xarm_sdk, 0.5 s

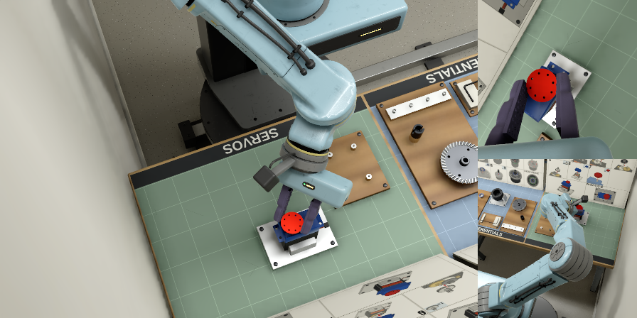R 549 -216 91, 49 -49 -72, -75 -66 -6, 32. Camera 825 -356 965, -40 11 -91, 35 94 -4
arm.set_servo_cartesian([548.8, -215.7, 91.1, -175.3, -43.5, -51.8])
arm.set_gripper_position(382)

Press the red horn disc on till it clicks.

arm.set_servo_cartesian([548.7, -215.7, 95.7, -175.2, -43.4, -51.9])
arm.set_gripper_position(6)
